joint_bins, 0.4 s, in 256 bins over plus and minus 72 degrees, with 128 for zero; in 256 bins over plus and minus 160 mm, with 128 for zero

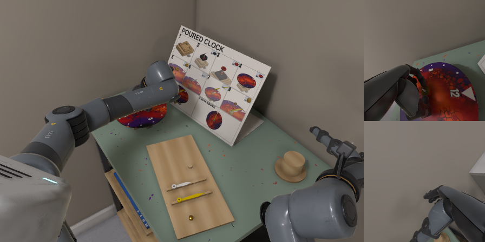R joints 36 24 -33 120 -5 -73 138, 636 -27 353, 67 73 -16, 70 -68 -21, 96, tips 17 -13 122, 29 106 123, 6 107 125, -18 107 121. L joints 40 62 -41 60 43 -101 121, 541 627 52, -1 0 -100, 52 -86 -1, 11, tips 18 -28 108, 26 -66 109, 6 -44 75, -13 -40 66. Torso joints 680. Camera 129 -144 783, 46 57 -68, 77 -63 -1

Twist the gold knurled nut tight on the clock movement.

128 128 128 128 128 128 128 255 128 128 128 128 128 128 128 128 128 128 128 128 104 149 134 161 127 160 94 0 129 122 125 127 137 125 128 128 126 128 128 126 128
